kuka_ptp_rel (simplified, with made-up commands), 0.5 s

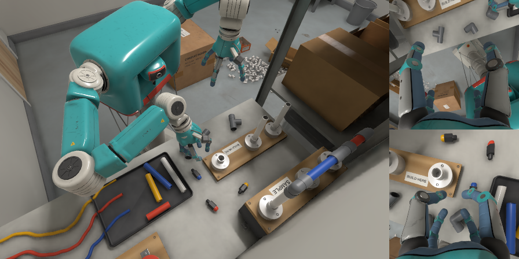R joints 72 65 -53 128 69 -90 -136, 463 -224 938, 47 2 -88, -74 -53 -41, 42, tips 0 -27 123, 28 0 123, 0 28 123, -28 0 123. L joints 127 31 -81 75 -55 97 -18, 419 -1 1116, 0 0 -100, 0 -100 0, 126, tips 0 73 123, 73 0 123, 0 -73 123, -73 0 123. Torso joints 353. Base. Camera 606 -535 1580, -26 49 -83, 86 50 3

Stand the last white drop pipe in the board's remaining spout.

R: PTP_REL {A1 -5.14, A2 9.78, A3 2.08, A4 -8.04, A5 22.67, A6 -5.25, A7 -5.33}
L: PTP_REL {A1 -0.02, A2 0.06, A3 0.01, A4 0.06, A5 0.00, A6 -0.01, A7 0.00}
